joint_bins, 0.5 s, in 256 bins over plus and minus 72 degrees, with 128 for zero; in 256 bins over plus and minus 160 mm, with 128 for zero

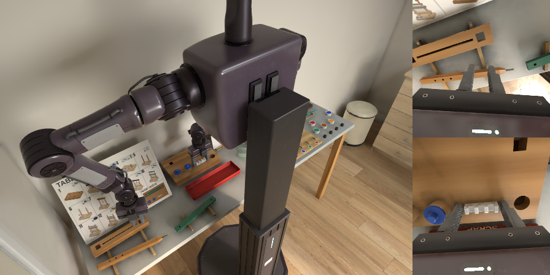R joints 3 6 -42 74 -17 -70 -122, 357 -15 810, 3 0 -100, -1 -100 0, 70. L joints 51 84 -120 109 -22 -21 79, 189 401 875, 0 0 -100, -38 -92 0, 24. Torso joints 944. Base. Camera -461 451 1797, 64 -40 -66, -58 -81 -7

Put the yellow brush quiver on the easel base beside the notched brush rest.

123 129 133 144 122 116 130 163 128 128 128 128 128 128 128 56 128 128 128 128
